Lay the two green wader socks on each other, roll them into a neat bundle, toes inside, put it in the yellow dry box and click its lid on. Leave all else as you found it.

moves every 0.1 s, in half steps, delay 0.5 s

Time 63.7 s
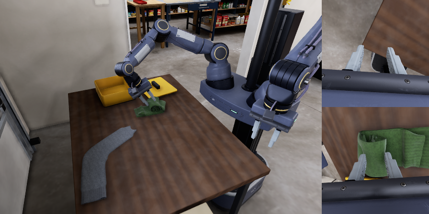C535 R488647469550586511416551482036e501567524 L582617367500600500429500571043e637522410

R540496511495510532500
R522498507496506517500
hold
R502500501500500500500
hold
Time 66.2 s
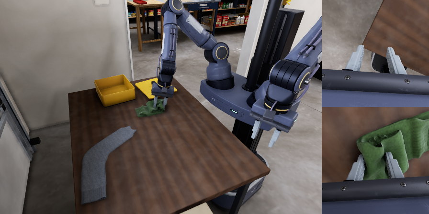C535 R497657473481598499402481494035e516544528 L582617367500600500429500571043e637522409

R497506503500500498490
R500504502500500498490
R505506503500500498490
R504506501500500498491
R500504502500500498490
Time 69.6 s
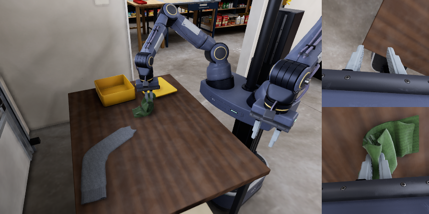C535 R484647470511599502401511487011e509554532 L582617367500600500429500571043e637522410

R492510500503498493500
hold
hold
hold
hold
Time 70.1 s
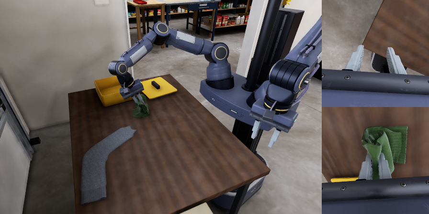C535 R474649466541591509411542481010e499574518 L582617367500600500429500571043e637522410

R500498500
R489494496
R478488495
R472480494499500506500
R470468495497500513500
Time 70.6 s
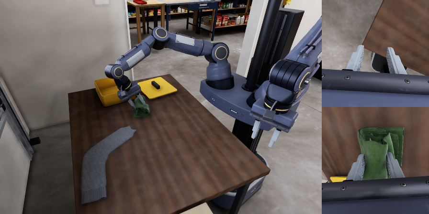C535 R473651466544589510413545480041e499577516 L582617367500600500429500571043e637522410

R481460496493500522500
R498458500493498532540e517436547
R520458506491496541540e530414567
R537466508489496542540
R543478510490496537540
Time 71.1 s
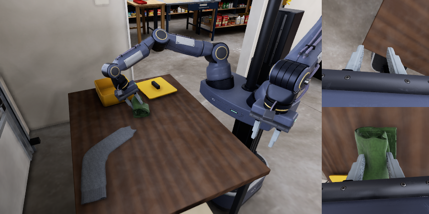C535 R469649465543590510412544481041e499578513 L582617367500600500429500571043e637522410

R543490509494496528540
R528498506497498515540
R511500504499500504540
hold
hold
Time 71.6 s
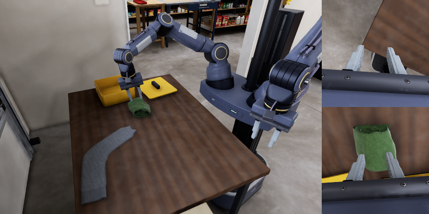C535 R470638465513599503404513476041e506559526 L582617367500600500429500571043e637523410

hold
hold
hold
hold
R502498500
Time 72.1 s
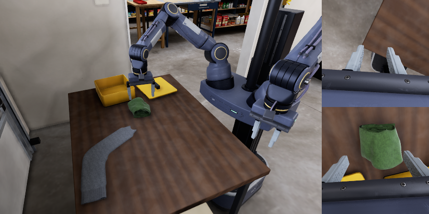C535 R476637467499600500403500475110e511551531 L582617367500600500429500571043e637523410

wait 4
R496516501
R492536500
R492554500
R492560502
R496562501
R498556500
R502544501
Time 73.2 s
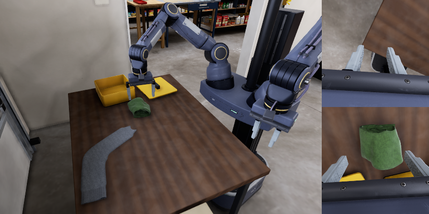C535 R475639466500600500403500475110e511551530 L582617367500600500429500571043e637523410

R502534501
R500516500
hold
R502498500
R502498501500500500497
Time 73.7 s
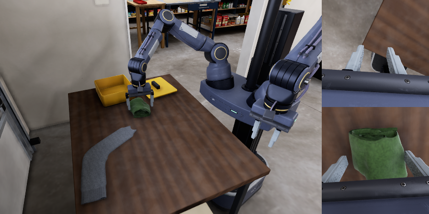C535 R473653466500600501403500475110e506559528 L582617367500600500429500571043e637523410

hold
hold
R502498500498500500497
hold
R502498501500500500497
hold
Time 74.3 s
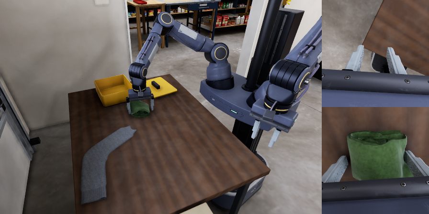C535 R474659466500600500403500475110e505561527 L582617367500600500429500571043e637523410

R500500502500500500497
hold
R502498500500500500497
R502498500
R502498501500500500497
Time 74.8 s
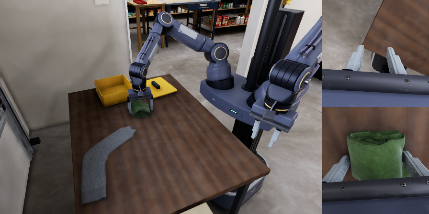C535 R474659466500600500403500475102e505561527 L582617367500600500429500571043e637523410

hold
R500498502500500500497
hold
R502500500500500500497
hold
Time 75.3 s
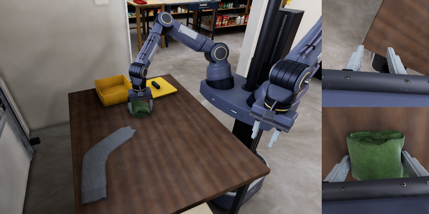C535 R474659466500600500403500475096e505561527 L582617367500600500429500571043e637523410

R502498500500500500497
hold
R500498502500500500497
hold
R500498502500500500497
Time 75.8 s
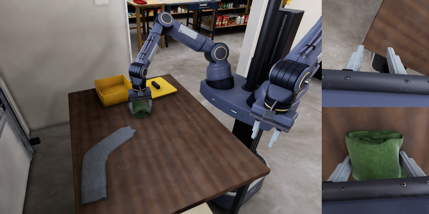C535 R474659466500600500403500475087e505561527 L582617367500600500429500571043e637523410

hold
R502498500500500500497
hold
R502500500500500500497
hold
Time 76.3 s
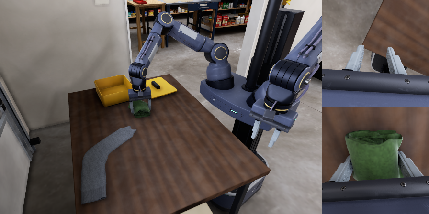C535 R474659466500600500403500475082e505561527 L582617367500600500429500571043e637523410

R500498502500500500497
R500498502
R500498502499500502497e497506505
hold
R502500501500500500497
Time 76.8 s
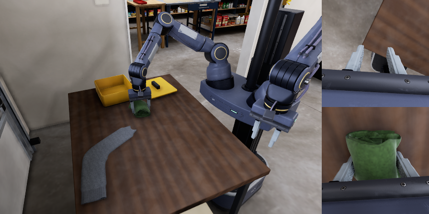C535 R474659466500600500403500475073e505561527 L582617367500600500429500571043e637523410

hold
R502500500500500500497
hold
R500498502500500500497
hold
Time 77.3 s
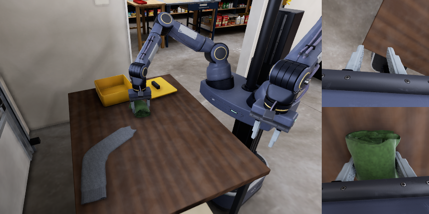C535 R473659466499600500403499475067e504562528 L582617367500600500429500571043e637523410

R502498501500500500497
hold
R502500500500500500497
hold
R500498502500500500497
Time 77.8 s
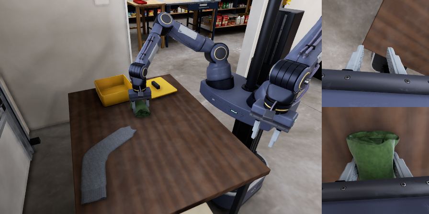C535 R474659466500600500403500475058e504562527 L582617367500600500429500571043e637523410

R500498502
R500498502500500500497
hold
R502500500500500500497
hold
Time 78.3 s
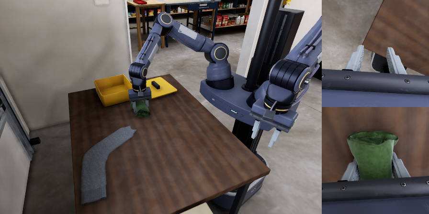C535 R474659466500600500403500475053e504562527 L582617367500600500429500571043e637523410

R502498501500500500497
R500498502
R500500502500500500497
hold
R502500501500500500497
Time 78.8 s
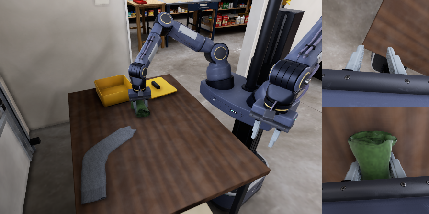C535 R474659466500600500403500475045e504562527 L582617367500600500429500571043e637523410

hold
R502498500500500500497
hold
R500500500499500502497
hold
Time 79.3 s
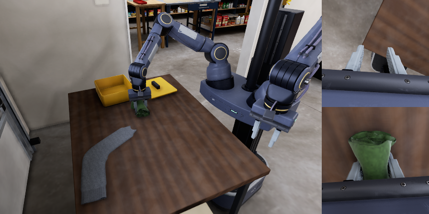C535 R474659466500600500403500475040e504562527 L582617367500600500429500571043e637523410

R500500502500500500497
hold
R502500501500500500497
hold
R500500502500500500497
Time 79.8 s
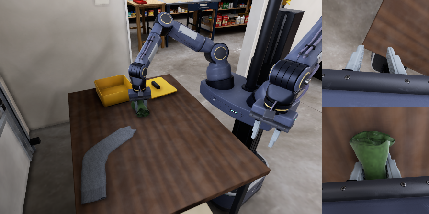C535 R474659466500600500403500475033e504562527 L582617367500600500429500571043e637523410

hold
R502500500500500500497
hold
R500500502500498500497
R500498502
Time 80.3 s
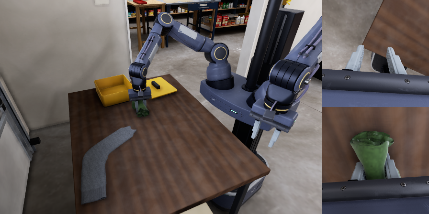C535 R474659466500600500403500475029e504562527 L582617367500600500429500571043e637523410

R502482501500500500497
R500460502
R499436504500500500497
R494422510
R486414520500500500497
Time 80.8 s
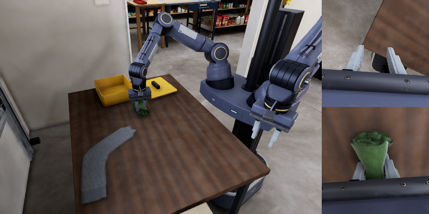C535 R474659466500600500403500474026e504562527 L582617367500600500429500571043e637523410

R479418532500498500500
R467430551500496500500
R454444568500494498500e509494537
R444468579501490496500e498510535
R437486591503488495500e493518532
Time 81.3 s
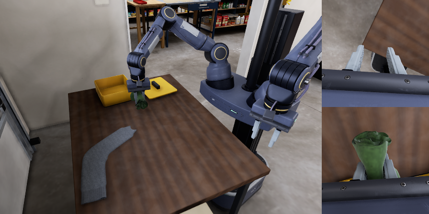C535 R472644468500600500403500474024e508555530 L582617367500600500429500571043e637523410

R434496595503486495500e488526527
R434500595501486496497e485532524
R439502590501486498500
R442502585501486498500
R452500569501488498500
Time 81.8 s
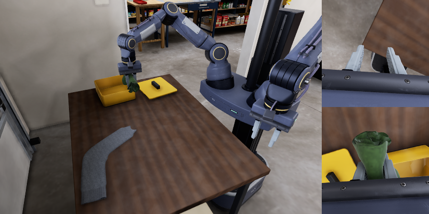C535 R460630484502600501405502468024e512551538 L582617367500600500429500571043e637522410

R466500549501492498497
R480498529502496500500 L502500500
hold
hold
hold
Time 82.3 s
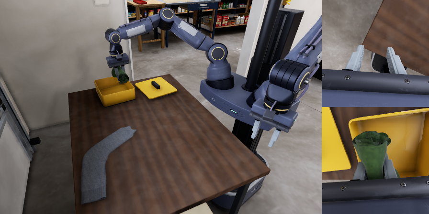C535 R444630507505600502410506458024e508559544 L582617367500600500429500571043e637522410

hold
hold
R502498500500498500500
hold
hold
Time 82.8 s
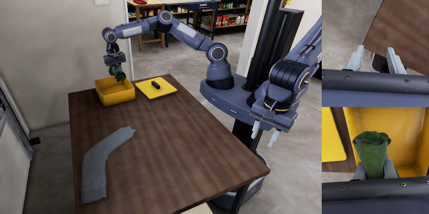C535 R439630513506600503411507455023e506562544 L582617367500600500429500571043e637522409

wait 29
R504514499501500498500
R504532499504500493500
R502550500506500488500
R500558500506500488500
R502564501506500490500
R502562501506500490500
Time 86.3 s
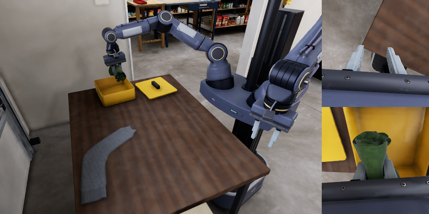C535 R439631513506600503411507454023e506562544 L582617367500600500429500571043e637522409

R502554500503500493497
R502542500501500498500
R504532501
R502522500500500500527
R502510500
